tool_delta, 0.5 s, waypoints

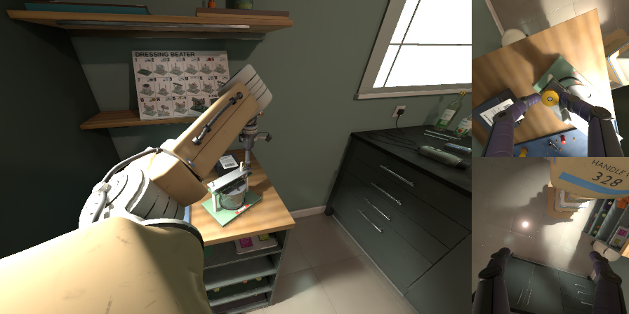R 307 141 -152, 0 100 0, -49 0 87, 126, tips 0 -74 146, 0 74 147. L 49 398 600, 0 100 0, -9 0 -100, 30, tips 0 23 145, 0 -24 146. Base. Head 61 31. Camera 566, 0 52 86, 100 0 0

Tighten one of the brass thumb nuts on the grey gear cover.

R500500500i500500500 L500500501500500448503t500502501i500499501 B500500500 E500499
